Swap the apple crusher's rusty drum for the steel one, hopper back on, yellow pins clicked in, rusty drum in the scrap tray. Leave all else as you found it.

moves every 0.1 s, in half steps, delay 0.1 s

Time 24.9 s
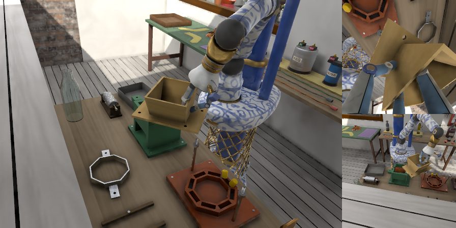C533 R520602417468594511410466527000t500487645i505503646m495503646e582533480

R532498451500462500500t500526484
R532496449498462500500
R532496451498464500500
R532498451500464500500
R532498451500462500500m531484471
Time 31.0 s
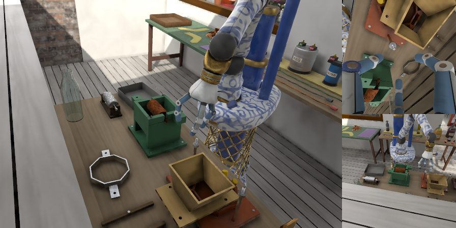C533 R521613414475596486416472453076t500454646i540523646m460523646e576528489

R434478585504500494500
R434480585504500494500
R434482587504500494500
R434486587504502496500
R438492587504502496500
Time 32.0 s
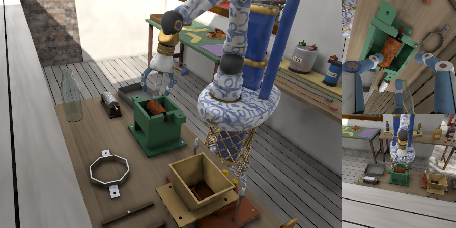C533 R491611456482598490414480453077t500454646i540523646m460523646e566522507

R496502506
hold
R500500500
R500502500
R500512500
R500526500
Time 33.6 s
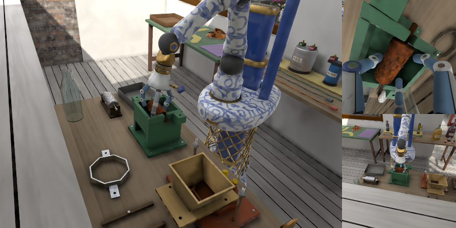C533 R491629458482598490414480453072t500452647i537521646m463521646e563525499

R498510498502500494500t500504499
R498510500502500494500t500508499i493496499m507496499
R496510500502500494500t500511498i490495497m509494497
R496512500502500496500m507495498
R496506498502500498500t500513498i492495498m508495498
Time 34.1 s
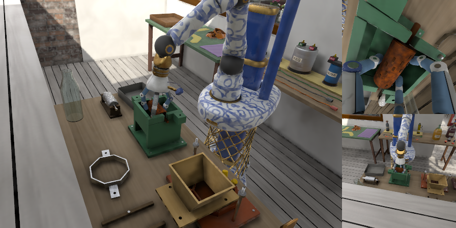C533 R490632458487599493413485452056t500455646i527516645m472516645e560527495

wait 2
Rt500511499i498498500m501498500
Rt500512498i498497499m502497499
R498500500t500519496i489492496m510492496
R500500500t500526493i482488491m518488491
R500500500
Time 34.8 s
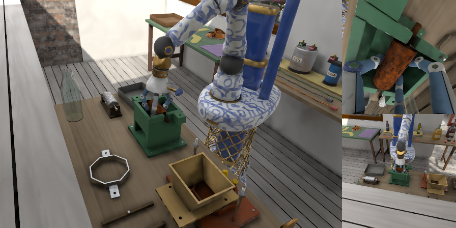C533 R491633458488599494413486452049t500457646i523515644m477515644e560528494

Rt500528492i483486491m517486491
Ri486485492m513485492
Rt500526492i487485492
R498496500
R498482500i488484492m512484493
R498464500
R500442500
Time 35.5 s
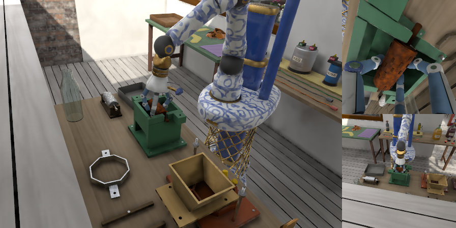C533 R491631458488599493413486452044t500458646i519514643m481515643e560527495

R498430506
R489438532500498500500t500527492i489484492m511483492
R479454563500496498500
R472474585500494498500
R468490593500494500500i490483493m510483492
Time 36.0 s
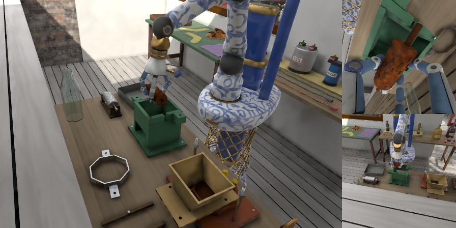C533 R488617466488599493414486451044t500458646i519514643m481515644e563524504

R468500597500494500500
R468500597502494500500
R468500597502494500500
R468500595502494500500
R468502597500494500500i491483493m509482493
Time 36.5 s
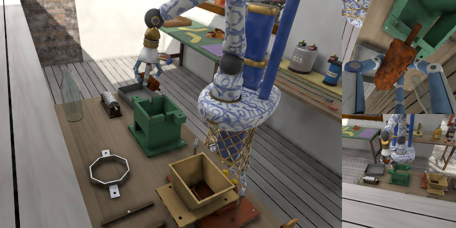C533 R479617492489599492417486445044t500458646i519514644m481514644e560523511

R468506597500494500500
R470522591
R472538583502496500500
R477550569i484487490m516488490
R481552555
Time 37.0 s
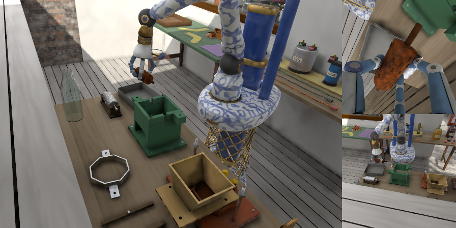C533 R471624516489599491420486442045t500458646i519514644m480514644e552525511

R486544539
R491530526i485485491m514486492
R495512514
hold
hold
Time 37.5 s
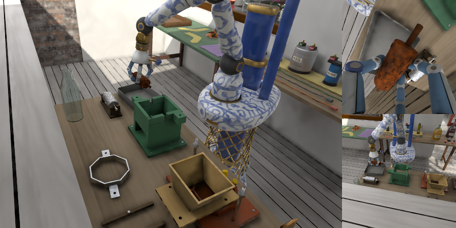C533 R469633524489599492420487442043t500459646i518516643m482516643e543528510

hold
R498510510t500531489i480481486m519481487
R495526522t500532488i478480484m520480485
R492544534t500533488e460520496
R492558540i480480485m519480486
R493568530500498500500i480482485m521482485
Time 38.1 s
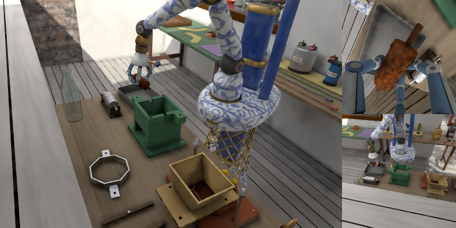C533 R468638528490599492420487442041t500459646i516515643m484515643e539530510

R495570516
R500560506500500500500
R502546502i483481488m516482488
R502532500
R500526498t500525492i487486491m512486491
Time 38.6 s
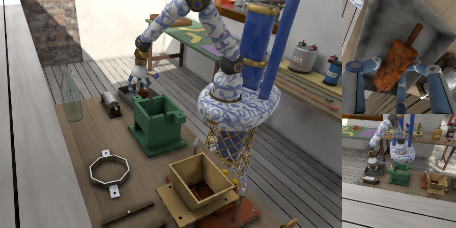C533 R467655532490599492420487441039t500460646i513516642m487516642e527537511

R500514500t500509498i495495497m504495497
Rt500499500i500500499m500501500
Rt500499500i501500500m499500500
Rt500499500i502500500m499500500
Rt500499500i502500500m498500500
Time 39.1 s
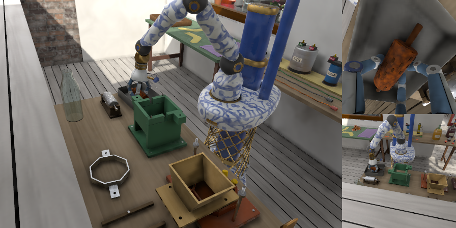C533 R467659532490599492420487441043t500457647i514517642m486517642e525539511

Rt500496500i508503501m492503501
Rt500492500i521508503m479508503
Ri521505504m480505504
Rt500498500
Rt500503500i507500501m493500501
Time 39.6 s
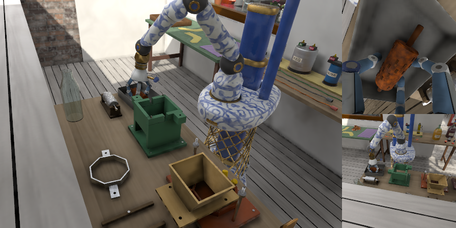C533 R467659532490599492420487441069t500449647i531523645m469522645e525538511

Rt500505500
Rt500505500m498500500
Ri501500500
R500500500t500502500
hold
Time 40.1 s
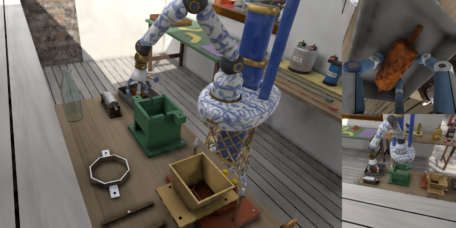C533 R467659532490599492420487441073t500455647i538522646m462522646e525539511

Rm499500500
R500490500
R500472500
R500452500
R502434502
R494420496t500498500i503501500m498501500
R483412487500502500500e536480492
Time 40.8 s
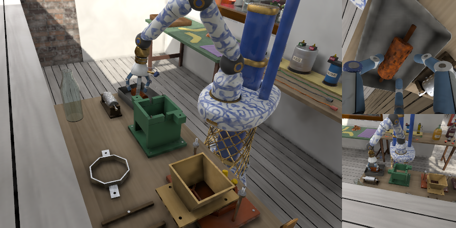C533 R467650532490599492420487441073t500455647i538522646m462522646e531535511

R461426472500506498500e515496481
R436454453500508498500e481518471
R417480442500510500500e460536464
R411492436500510502500
R415494438500510502500
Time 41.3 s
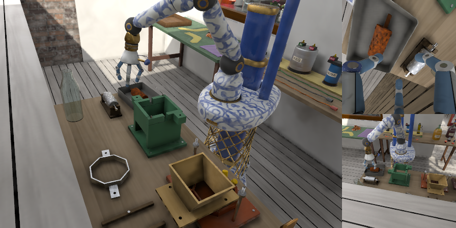C533 R454634523490599492417487446077t500453647i541523646m460523646e531536506

R421496442500508502500
R432498451500508502500
R452498464
R471498479498504502500
R488500491
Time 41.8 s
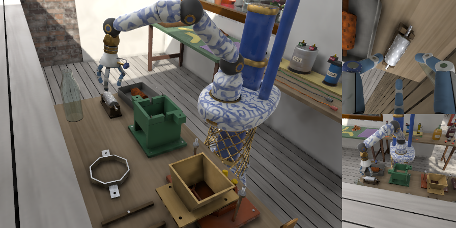C533 R435633509489599494413487452077t500453647i541523646m460523646e520547499

R496500498
hold
hold
R500518500
R500538500
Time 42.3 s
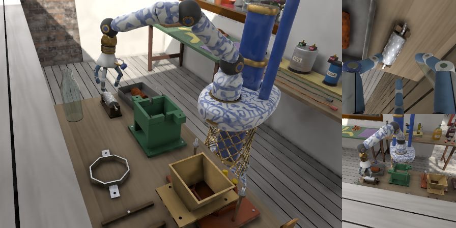C533 R434633508488599493413486453077t500453647i541523646m460523646e519548499

R502554500
R502562498
R502560498500502500500
R500552500t500503500i498499500m502498500
R500544500t500509500i493496500m507496500
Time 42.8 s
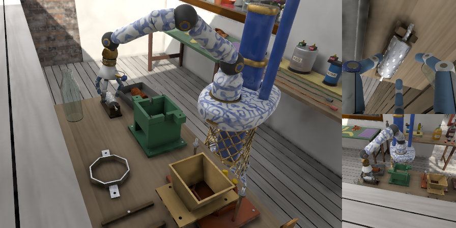C533 R434648508488599493413486453077t500453647i541523646m460523646e516552498

R500536500t500512500i490494500m510494500e490518490
R500522500t500499500i490494500m510494500e494512492
Ri490494500m510494500
Rt500508498i497498499m503497499
Rt500518496i487492495m513492495
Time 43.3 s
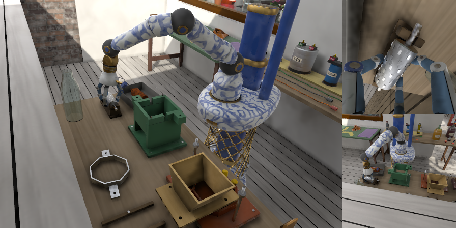C533 R434654508488599493413486453059t500456647i529517647m471518647e514556497

Rt500525493i479488490m521487490
Rt500525492i477485488m524485488
Rt500526492i479484490m521483489
R500496500t500527491i485484492m515484492
Ri488484493m512484493
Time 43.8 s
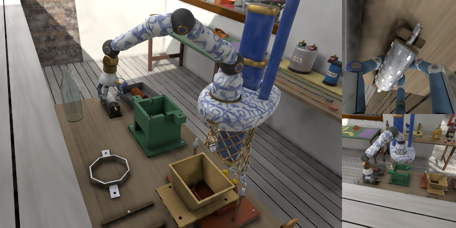C533 R434655508488599493413486453045t500461646i520517643m481517643e514556497

Rm511483493
hold
Ri489483493m511482493
hold
hold
Ri490482493m510482492
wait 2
R500496500i491482493m509482493
hold
